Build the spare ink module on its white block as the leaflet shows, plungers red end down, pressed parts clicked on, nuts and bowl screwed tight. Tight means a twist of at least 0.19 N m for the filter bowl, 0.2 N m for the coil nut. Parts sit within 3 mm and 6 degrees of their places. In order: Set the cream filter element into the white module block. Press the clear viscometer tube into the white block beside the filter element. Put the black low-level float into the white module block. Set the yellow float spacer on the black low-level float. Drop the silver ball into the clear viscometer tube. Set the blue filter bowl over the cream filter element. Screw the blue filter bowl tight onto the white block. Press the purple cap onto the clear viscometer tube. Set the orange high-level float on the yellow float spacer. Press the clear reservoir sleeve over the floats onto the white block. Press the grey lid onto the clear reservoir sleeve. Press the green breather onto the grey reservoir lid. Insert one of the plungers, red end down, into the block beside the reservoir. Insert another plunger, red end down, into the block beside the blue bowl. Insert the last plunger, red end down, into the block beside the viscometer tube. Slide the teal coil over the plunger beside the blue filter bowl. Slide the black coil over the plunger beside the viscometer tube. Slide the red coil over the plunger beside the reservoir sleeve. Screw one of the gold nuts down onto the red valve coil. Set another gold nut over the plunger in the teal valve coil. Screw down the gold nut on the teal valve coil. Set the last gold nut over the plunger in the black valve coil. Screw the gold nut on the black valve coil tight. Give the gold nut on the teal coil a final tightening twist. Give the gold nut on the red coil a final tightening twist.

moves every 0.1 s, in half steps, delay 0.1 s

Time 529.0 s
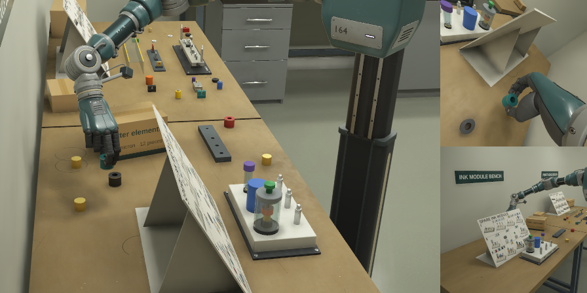C526 R448664589500600500548500413025t515526624i524567625m506566625r490541558l479540552e478587670

R504356500r499501499l500501499
R507358501500498500500e499446519
R520360499500492500500e501450511
R538366496500488500500r500501499e500458509
R572394491502484499500e505466513
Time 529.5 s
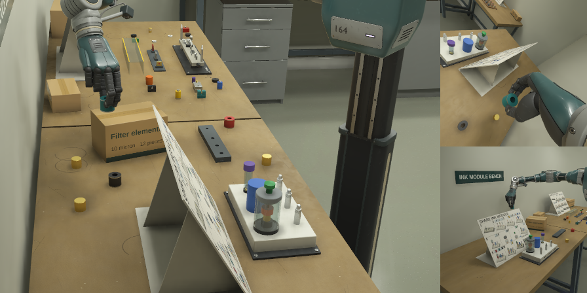C526 R451628588500600499552500415025t515526624i524567625m506566625r490542557l478541551e479574677

R606428487500482500500
R630474485500480500500
R637506484499478498500
R638532483501478497500
R637542482501478497500
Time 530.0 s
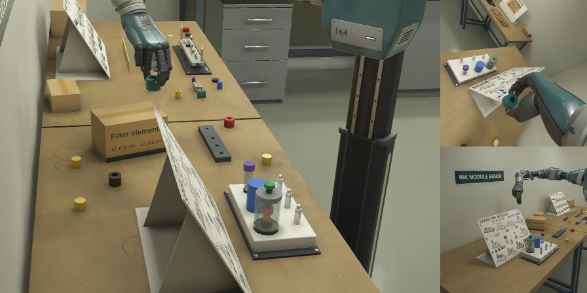C526 R478621585500600499565500424025t515526624i524567625m506566625r490542556l478541551e480571680

R637544482500476500500
R636544482500476500500
R636544482499478498500
R637544484499478498500e493504449
R637544484500478500500
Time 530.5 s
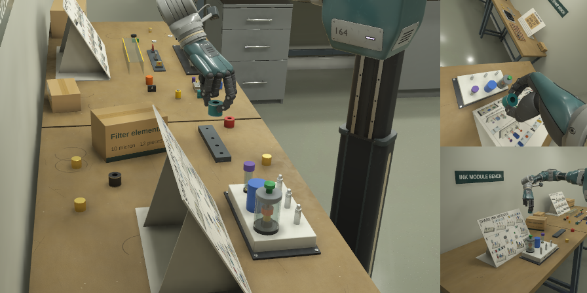C526 R516634580500600500580500441025t515526624i524567625m506566625r490542556l478541551e478574670

R634546483500480500500
R627558483499482498500
R615570487499484498500
R594580489499486498500
R570586492500490500500
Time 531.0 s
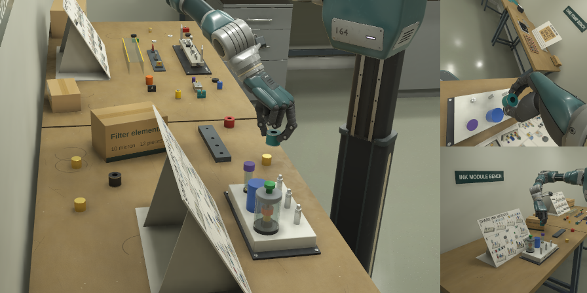C526 R546650576501600500589500454025t515526624i524567625m506566625r490542556l478541551e479579648

R547584495
R532576497
R518564500
R509552500
R504538500
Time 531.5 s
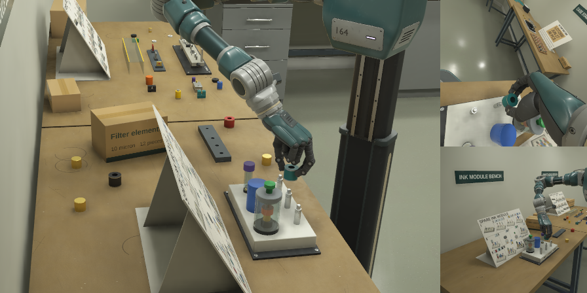C526 R554669575501600500590500456025t515526624i524567625m506566625r490542556l478541551e481589640

R504526500
R503512501
hold
hold
hold
hold
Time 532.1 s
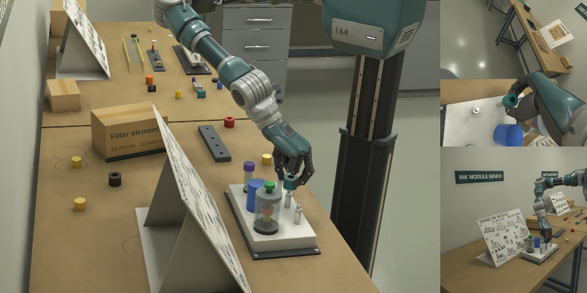C526 R554672575501600500590499456025t515526624i524567625m506566625r490542556l478541551e482591640

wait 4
R503500501e503496496
hold
hold
R504502500
hold
